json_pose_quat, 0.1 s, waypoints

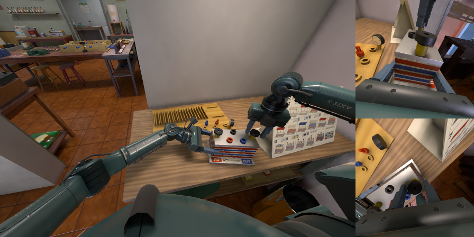R 356 -393 140, 0 0 -100, -61 -80 0, 45. L 397 -251 60, -26 -92 -29, -96 28 0, 88. Base. Camera 111 -18 506, 73 -16 -67, -21 -98 0
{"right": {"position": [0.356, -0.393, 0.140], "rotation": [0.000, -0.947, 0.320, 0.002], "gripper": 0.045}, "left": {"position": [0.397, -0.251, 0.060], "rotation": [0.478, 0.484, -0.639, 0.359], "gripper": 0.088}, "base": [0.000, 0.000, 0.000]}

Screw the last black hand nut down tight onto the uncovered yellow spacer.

{"right": {"position": [0.357, -0.394, 0.140], "rotation": [0.000, -1.000, -0.032, -0.001]}, "left": {"position": [0.397, -0.250, 0.060], "rotation": [0.477, 0.482, -0.642, 0.357], "gripper": 0.080}, "base": [0.000, -0.001, 0.000]}
